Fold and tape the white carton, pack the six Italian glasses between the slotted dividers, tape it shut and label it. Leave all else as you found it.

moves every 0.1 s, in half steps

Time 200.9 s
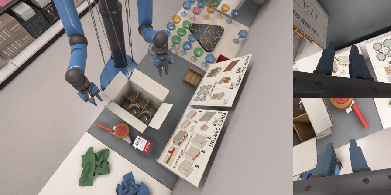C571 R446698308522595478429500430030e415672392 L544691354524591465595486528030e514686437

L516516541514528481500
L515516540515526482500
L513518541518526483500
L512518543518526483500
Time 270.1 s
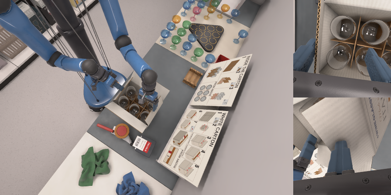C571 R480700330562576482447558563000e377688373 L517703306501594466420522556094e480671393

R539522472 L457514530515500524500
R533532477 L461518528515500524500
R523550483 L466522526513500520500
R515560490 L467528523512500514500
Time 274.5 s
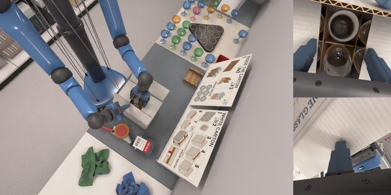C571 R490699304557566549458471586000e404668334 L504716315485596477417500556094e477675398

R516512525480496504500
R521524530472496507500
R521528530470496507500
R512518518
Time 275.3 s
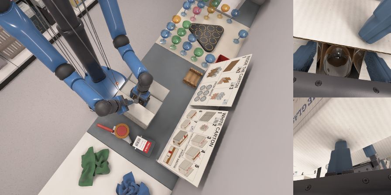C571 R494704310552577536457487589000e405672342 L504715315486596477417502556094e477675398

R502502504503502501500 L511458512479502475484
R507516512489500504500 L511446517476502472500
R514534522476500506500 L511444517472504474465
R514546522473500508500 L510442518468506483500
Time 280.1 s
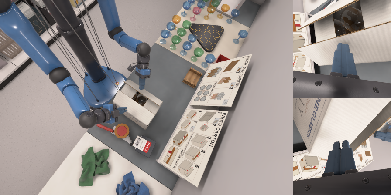C571 R486695297565566538491457590006e400672336 L510698330499573431454561565000e464687428

R496508493514532508540 L503494505
R495510491514532508540 L502496504
R494510489515532510540 L501496502
R494510489515532510534 L501494502
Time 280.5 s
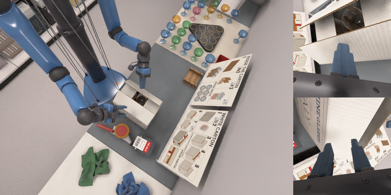C571 R485697295568567528516448584043e397674339 L510697331499573431454561565000e464687428

R493512492514532508500 L504494503
R493510495514532508500 L503494505
R492512493514532508500 L502494504499500498500
R492512493516532507500 L502494504
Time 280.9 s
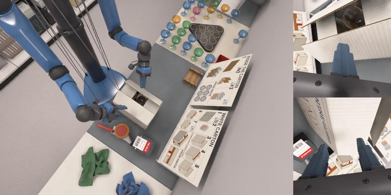C571 R483700294570569519540441571055e394677343 L511695332500572431454561565000e465687428

R492512493516532507500 L502494504
R492514493514532508500 L502494504
R491514491514532508500 L502494504
R489514492514532508500 L502496504
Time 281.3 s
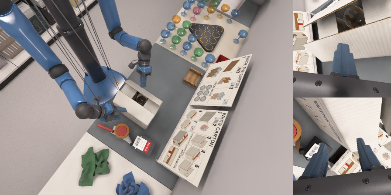C571 R481703292569572510559437551055e392679346 L511694333500572431454561564000e465687428

R488516495514532508500 L502496504
R488516495514532508500 L502494504
R487516493514532508500 L502494504
R486516492514532508500 L502494504
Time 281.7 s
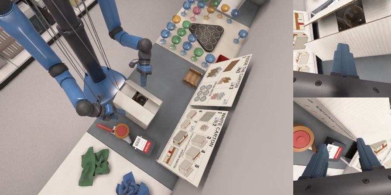C571 R479707290565576501573437528055e391681349 L512693333500572431454561565000e465687428

R484518493514532508500 L502494504
R484518493514534508500 L502494504
R484518493513534507500 L502494504
R483518494513532507500 L502494504
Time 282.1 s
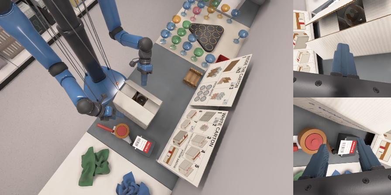C571 R475711289560580493580440501055e389682351 L512692334500572431454561564000e466687427

R483520494513532507500 L501494502
R482520492513534507500 L501494502
R483520494511530508500 L501496502
R489512497507518505500
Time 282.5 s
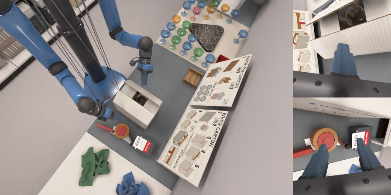C571 R472715287553584487581446477055e389682353 L513691334500572431454561565000e466687427

hold
hold
R489508497505514504500 L500496500
R480518493510530506500 L500492500
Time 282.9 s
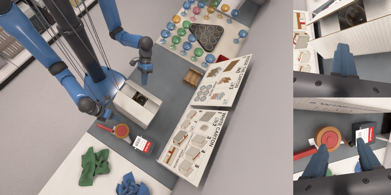C571 R470717286550585486580448469055e388683353 L513690334500572431454561564000e466687427

R478522494513534507500 L498492501
R478522494513534507500 L498494501
R478520494511534508500 L500494500
R478522494511534508500 L500492500
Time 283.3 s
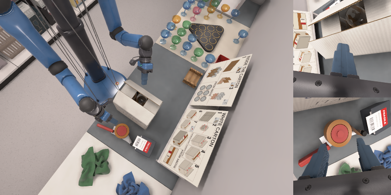C571 R465722285541589482570456444055e388683354 L513689334500572431454561565000e467687427

R477522495511534508500 L501492502
R475522496511534508500 L500492500
R475522496511532508500 L500492500
R475522496510532506500 L500492500
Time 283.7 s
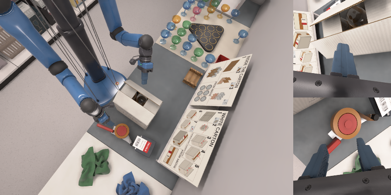C571 R460727284531593480555466424055e388683354 L513688334500572431454561564000e467687426

R475522496510534506500 L500494500
R475522496513534507500 L498494501
R473520497511534508500 L498492501
R473522497511534508500 L500492500
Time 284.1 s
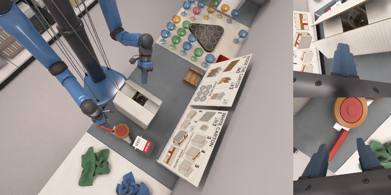C571 R454732283521596482535475410055e388683353 L512686334500572431454561565000e468686425

R472522499511534508500 L500494500
R472520499509534509500 L500494500
R472520499509534509500 L500492500
R471520502511534508500 L500492500
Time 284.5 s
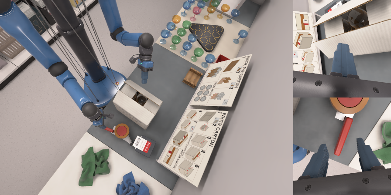C571 R448737283511598485511484402055e389682352 L513685334500572431454561564000e468686425

R471520502511534508500 L500494500
R471520502509534509500 L498494501
R471518502509534509500 L498492501
R471518505509534509500 L500492500
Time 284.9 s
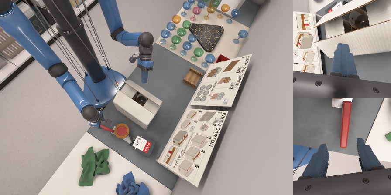C571 R441741283501600491485492401055e389681350 L512683334500572431454561565000e469686424

R471518505510534510500 L500492500
R470518507510532510500 L500492500
R471516509509532509500 L500494500
R471514509510534510500 L500494500
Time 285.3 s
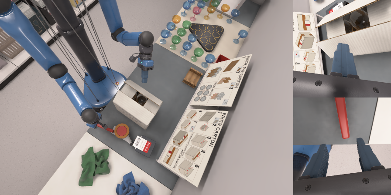C571 R435745285493600500461497408055e390681348 L513682334500572431454561564000e469686423

R472514507510534510500 L501492502
R474514507509530509500 L501494502501500502500
R485508506507518505500 L500496500
R494502501
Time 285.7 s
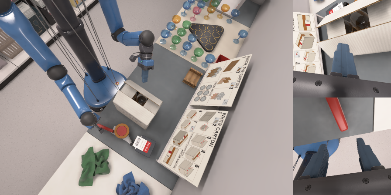C571 R430747286488599508445500417055e390679345 L513681334499573431454561565000e470686423

hold
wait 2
B504499500
B510496500
L501502497 B518493499
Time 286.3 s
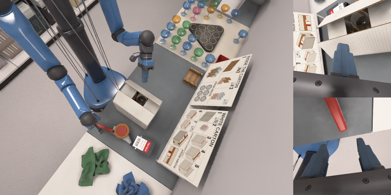C571 R431747285488599508445500417055e391679343 L513680333499572431454561564000e471686421

B524490499
B528489499
B529488499
B529488498
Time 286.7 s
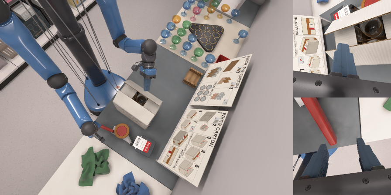C571 R433748271488599508445500417055e394679331 L516681319499573431454561565000e474686408

B527489499
B523491499
R500496504 B517493499
B510495499
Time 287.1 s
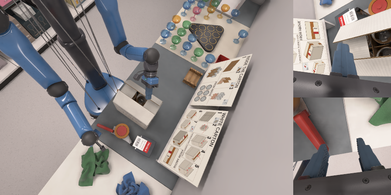C571 R435748260488599508444500417055e396679320 L518681308499573431454561565000e476686397

hold
hold
hold
hold
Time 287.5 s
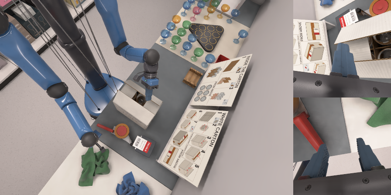C571 R435747260488599508444500417055e396679319 L518681308499573431455561565000e476686396

hold
hold
hold
hold
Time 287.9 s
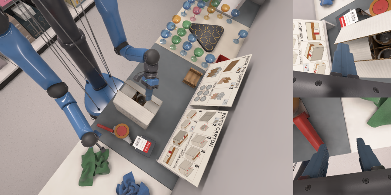C571 R435748259488599508444500417055e396679319 L518681307499573431454561565000e476686396

hold
R532498533500490500500
R566498562500478500500
R580498570498474501500
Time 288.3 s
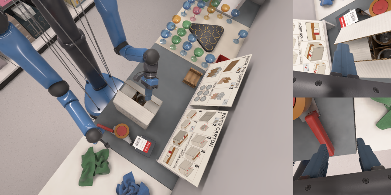C571 R442747266488599507451500413055e398680322 L518681307499573431455561565000e476686396

R575498566500476500500
R546500541502486499500
R514500513
hold
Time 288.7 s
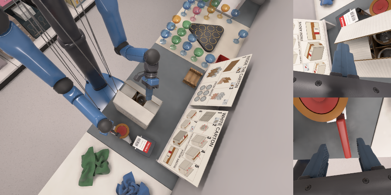C571 R453747275487599505461500408055e402680325 L518681308499573431454561565000e476686396

hold
hold
hold
R504544498
